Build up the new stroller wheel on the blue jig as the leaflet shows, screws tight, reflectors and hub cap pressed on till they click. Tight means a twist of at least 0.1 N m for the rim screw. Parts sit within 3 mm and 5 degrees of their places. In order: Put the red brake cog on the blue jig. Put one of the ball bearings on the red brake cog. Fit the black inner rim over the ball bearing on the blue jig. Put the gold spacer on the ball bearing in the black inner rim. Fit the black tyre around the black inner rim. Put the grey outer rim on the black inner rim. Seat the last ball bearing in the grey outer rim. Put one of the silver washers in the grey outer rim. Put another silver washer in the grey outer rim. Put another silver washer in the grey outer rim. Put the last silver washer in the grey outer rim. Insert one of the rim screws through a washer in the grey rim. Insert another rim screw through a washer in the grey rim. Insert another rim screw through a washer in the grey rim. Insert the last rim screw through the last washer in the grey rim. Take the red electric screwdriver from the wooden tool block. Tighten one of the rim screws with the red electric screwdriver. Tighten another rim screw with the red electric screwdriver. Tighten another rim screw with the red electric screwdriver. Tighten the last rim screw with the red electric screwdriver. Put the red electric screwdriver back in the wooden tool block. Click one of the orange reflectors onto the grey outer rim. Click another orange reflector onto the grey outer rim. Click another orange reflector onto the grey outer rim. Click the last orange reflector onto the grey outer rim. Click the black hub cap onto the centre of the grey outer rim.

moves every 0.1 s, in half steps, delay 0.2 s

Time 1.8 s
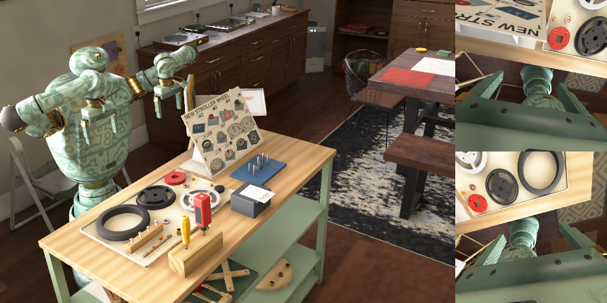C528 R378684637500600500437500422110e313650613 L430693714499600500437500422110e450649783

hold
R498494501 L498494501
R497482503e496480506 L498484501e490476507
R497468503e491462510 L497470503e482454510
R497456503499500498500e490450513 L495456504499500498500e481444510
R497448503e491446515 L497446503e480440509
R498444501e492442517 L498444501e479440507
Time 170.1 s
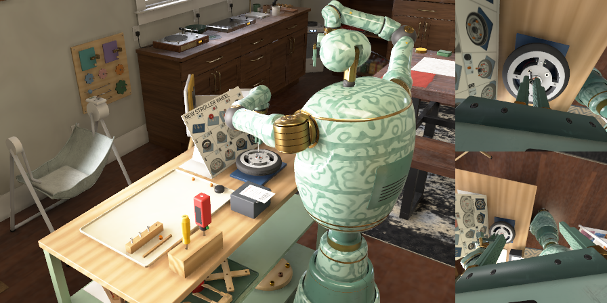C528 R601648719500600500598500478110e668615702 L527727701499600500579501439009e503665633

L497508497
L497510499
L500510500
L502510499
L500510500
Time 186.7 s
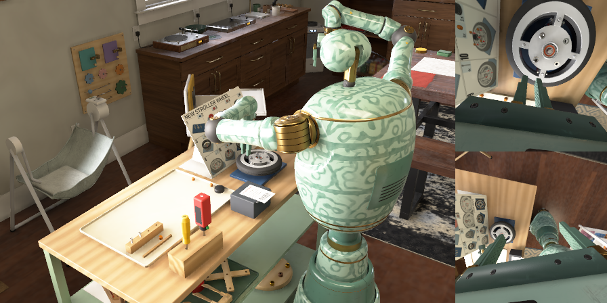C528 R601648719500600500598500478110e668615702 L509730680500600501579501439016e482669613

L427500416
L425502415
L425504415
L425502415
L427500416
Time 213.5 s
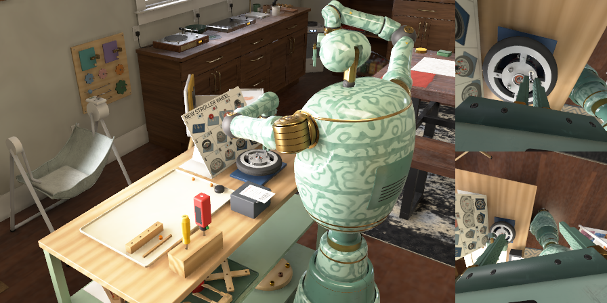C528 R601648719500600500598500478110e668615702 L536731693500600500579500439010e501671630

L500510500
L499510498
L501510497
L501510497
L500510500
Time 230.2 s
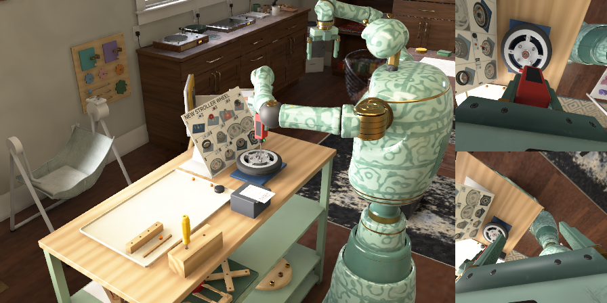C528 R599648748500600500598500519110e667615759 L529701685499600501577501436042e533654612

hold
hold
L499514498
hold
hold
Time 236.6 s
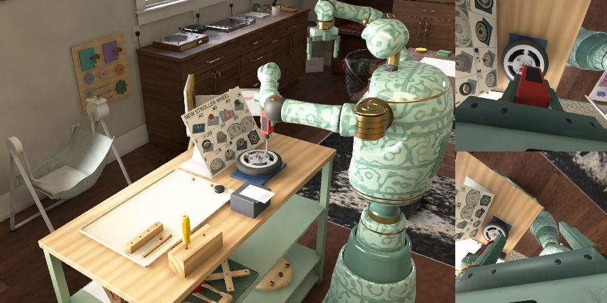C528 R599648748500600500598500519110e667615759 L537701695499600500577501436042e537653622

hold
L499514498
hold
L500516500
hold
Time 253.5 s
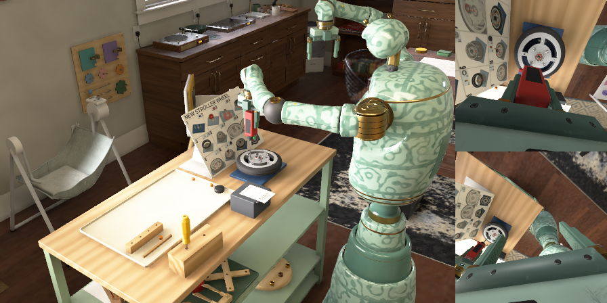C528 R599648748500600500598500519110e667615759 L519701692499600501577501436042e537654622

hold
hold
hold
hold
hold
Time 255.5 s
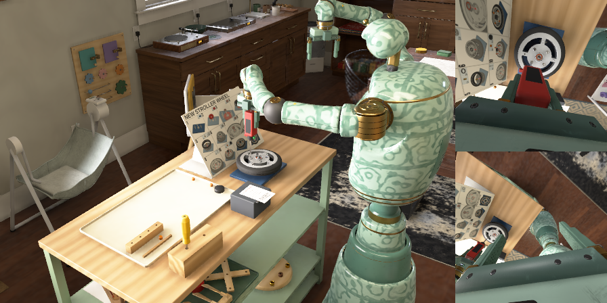C528 R599648748500600500598500519110e667615759 L519701692499600501580502440042e537654622

L501504497
L503492497
L503482497499500498500
L502476499500504500500
L502480499500508500500
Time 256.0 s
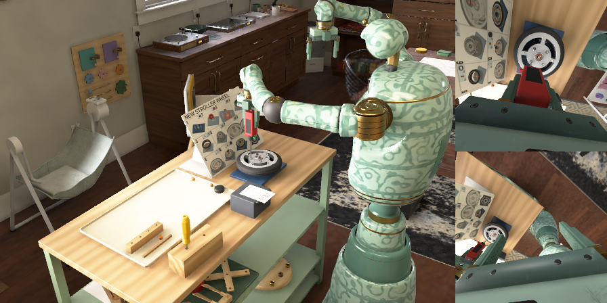C528 R598648748500600500598500519110e667615759 L519699692501600500581500441042e537653622

L502490499500508500500
L500496500500508500500
L500498500500506500500
L502498499
hold
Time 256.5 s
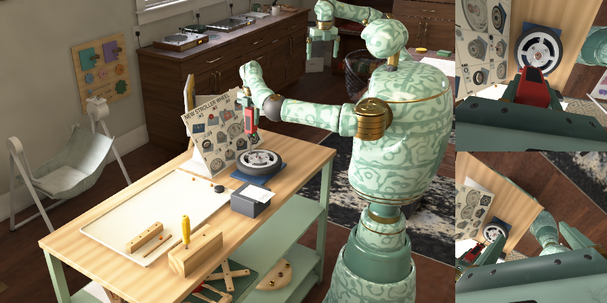C528 R598648748500600500598500519110e667615759 L519698692501600500577500436042e537652622

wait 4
L502500499
L502506499
L502510499
L500512500501500502500
L500512500
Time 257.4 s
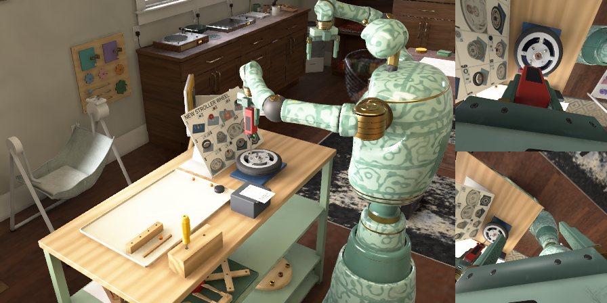C528 R599648748500600500598500519110e667615759 L519699692501600500577500436042e537653622

L501510497
L501510497
L499512498
L500512500500500500500
L500514500
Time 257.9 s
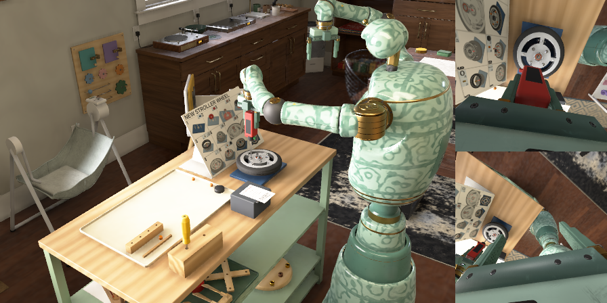C528 R599648748500600500598500519110e667615759 L519702692500600501577500436042e537655622

hold
L499516498
hold
hold
hold
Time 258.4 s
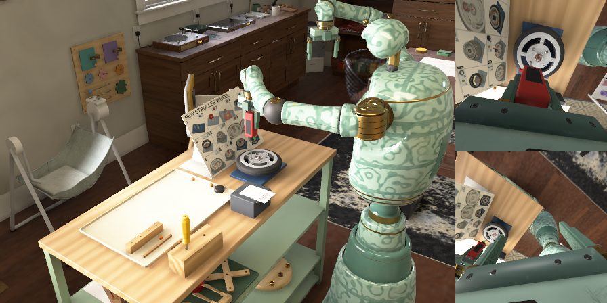C528 R599648748500600500598500519110e667615759 L519702692500600501578501437042e537655622

L498516501
hold
hold
hold
hold
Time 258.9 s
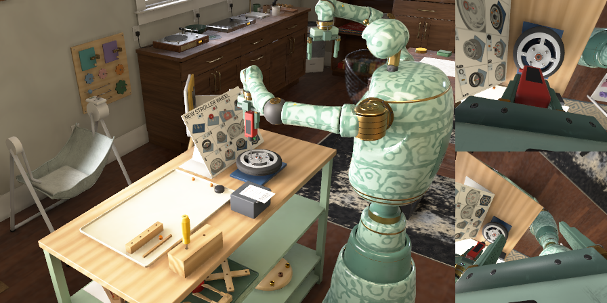C528 R599648748500600500598500519110e667615759 L519702692500600501578500438042e537655622

hold
hold
hold
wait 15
L499516498500496500500
L499516498500488500500
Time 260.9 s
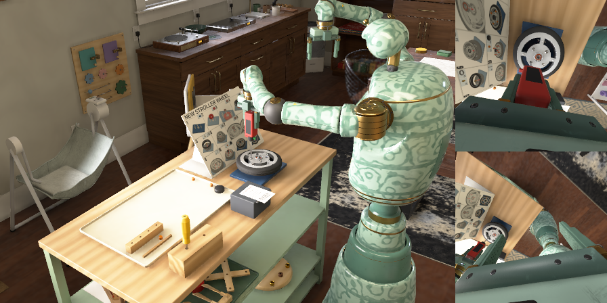C528 R599648748500600500598500519110e667615759 L519702692500600501578500437042e537655622

L499514498500484500500
L498512501500484500500
L498508501
L500504500
L499494498
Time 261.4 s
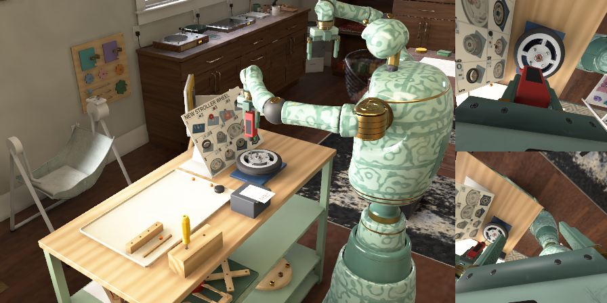C528 R599648748500600500598500519110e667615759 L519702692500600501584500445042e537654622

L498478496
L497456488
L493444473
L481456441500502500500
L469472411500504500500
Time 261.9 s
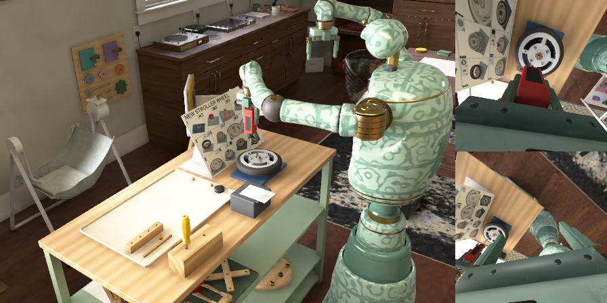C528 R599648748500600500598500519110e667615759 L518693688500600501584501445042e535650619

L461484397499506498500
L462486395499506498500
L464484396497506499500
L464484394498506501500
L463484396
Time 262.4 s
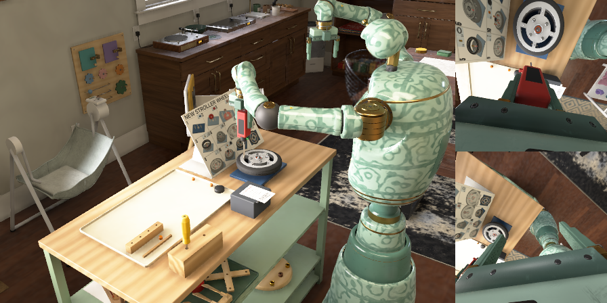C528 R598648748500600500598500519110e667615759 L509690664500600501581501441042e528649595

L462486395499504498500
L462486395499506498500
L462488395498506501500
L464492396498504501500
L464498394
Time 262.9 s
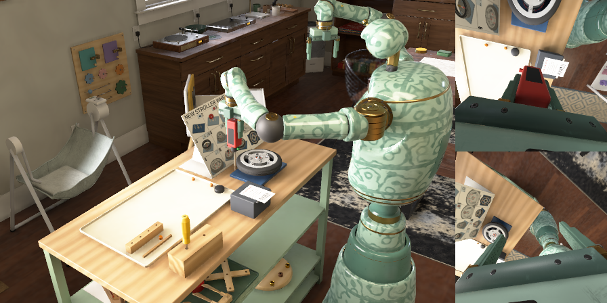C528 R599648748500600500598500519110e667615759 L498686634499600501578501437042e529649572

L462504395499502498500
L463510398
L463514398
L465516397
L464516396
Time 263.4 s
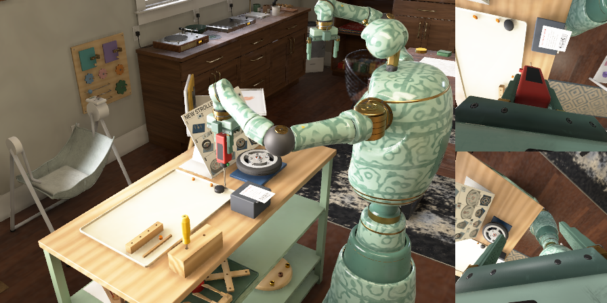C528 R598648748500600500598500519110e667615759 L489689609500600501577500436042e534651554

L464516396
L463516398
L463516398
L464516400
L468516403500500500490
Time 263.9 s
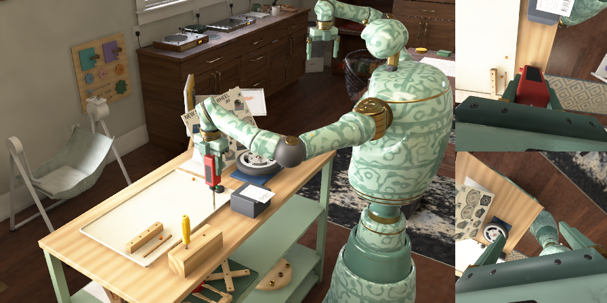C528 R599648748500600500598500519110e667615759 L479694581500600501577500436041e540654544

L475520426500502500490
L483524449498500501490
L492514475
hold
hold
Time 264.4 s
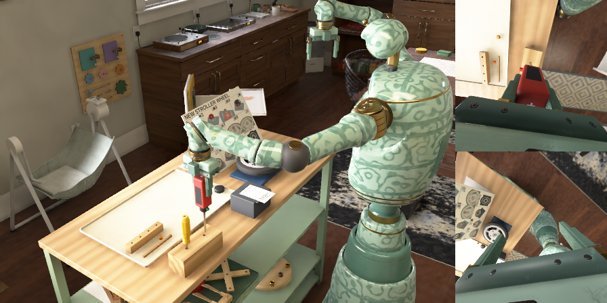C528 R598648748500600500598500519110e667615759 L473700563500600501577500436042e541656541

hold
hold
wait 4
L500500500
L497502497
L497504497
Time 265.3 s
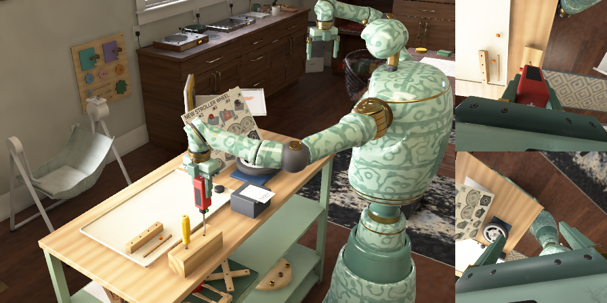C528 R599648748500600500598500519110e667615759 L473700563500600500577500436042e541656541

L497506497
L499508498
L501508497
L502508499
L500508500
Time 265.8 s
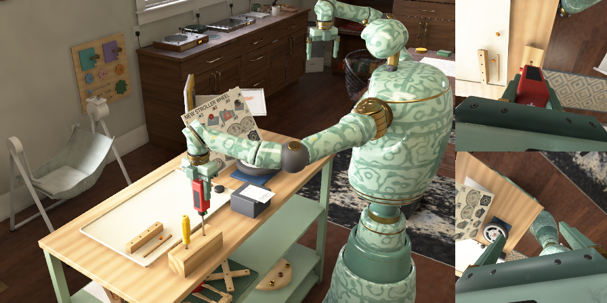C528 R599648748500600500598500519110e667615759 L472702563501600501577500436042e541656542

L500508500
L500508500
L500508500
L502508499
L502504499
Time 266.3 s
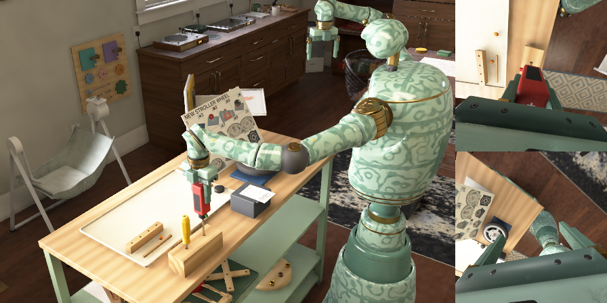C528 R599648748500600500598500519110e667615759 L472705563501600501577500436042e541657542

hold
hold
L500514500
L500530500
L500536500
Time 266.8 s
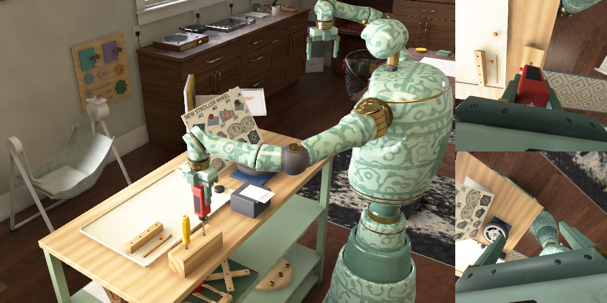C528 R599648748500600500598500519110e667615759 L472707563501600501577500436042e541658542

L500534500
L500532500
L500530500
L500518500
hold
